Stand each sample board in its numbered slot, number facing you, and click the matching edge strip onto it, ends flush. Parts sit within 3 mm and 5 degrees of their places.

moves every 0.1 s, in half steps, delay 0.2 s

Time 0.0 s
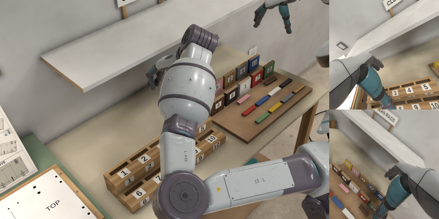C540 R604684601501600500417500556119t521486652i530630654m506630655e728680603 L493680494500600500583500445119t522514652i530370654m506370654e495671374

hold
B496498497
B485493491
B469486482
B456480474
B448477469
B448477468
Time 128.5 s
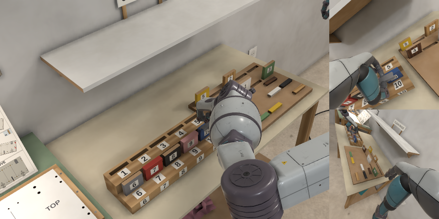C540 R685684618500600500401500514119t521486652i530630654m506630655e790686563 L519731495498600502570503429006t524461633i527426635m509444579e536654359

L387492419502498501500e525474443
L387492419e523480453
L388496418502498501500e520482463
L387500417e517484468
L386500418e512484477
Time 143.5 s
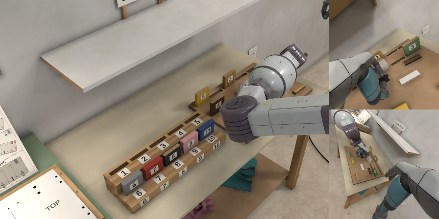C540 R685684618500600500401500514119t521486652i530630654m506630655e790686563 L588742564500600501567501426006t524461633i527426635m509444578e541679444

L393482406497498501500e459464376
L392480408e467462378
L393482409e475462378
L393484409500498500500e482462378
L393482409e489460377
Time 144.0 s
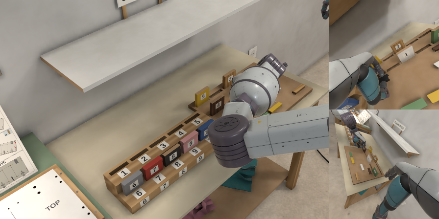C540 R685684618500600500401500514119t521486652i530630654m506630655e790686563 L560737540498600500568501427006t524461633i527426635m509444578e531670412

L393484406500498500500e497462380
L393484406499498502500e503462385
L392486408e509462391
L393486409e513462396
L392488408e519464402
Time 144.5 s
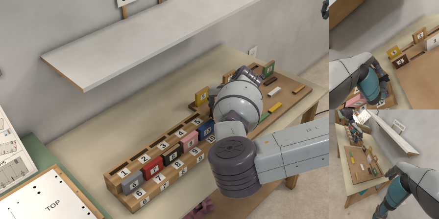C540 R685684618500600500401500514119t521486652i530630654m506630655e790686563 L536734519498600500569501428006t524461633i527426635m509444578e530663388

L393490406500498500500e522466408
L393490409e523468418
L399498412e522474427
L410504424e520482442
L427510438e516490461
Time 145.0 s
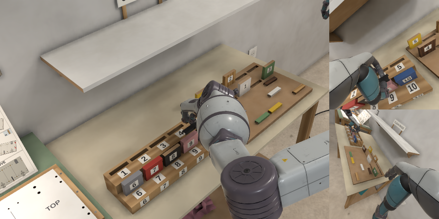C540 R685684618500600500401500514119t521486652i530630654m506630655e790686563 L506731493497600499570501428006t524461633i527426635m509444578e535652360

L450518459e510498478
L470524475e505504491
L487528490e501506498
L498528496
L500520500
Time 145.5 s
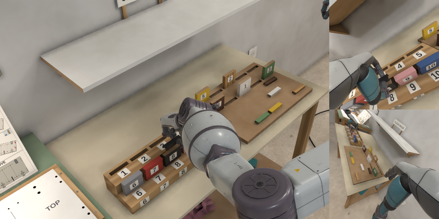C540 R685684618500600500401500514119t521486652i530630654m506630655e790686563 L491735481498600499570501428006t524461633i527426635m509444578e538652354

hold
Lt502496499
hold
hold
L498504499505504499500
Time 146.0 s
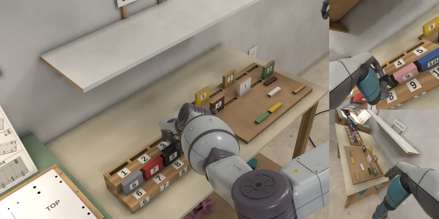C540 R685684618500600500401500514119t521486652i530630654m506630655e790686563 L491738481497600499570502428007t524462633i527426635m509444578e538653355

L497510501508506498500
L497512498
L500512500
L500510500501500498500
L502510501
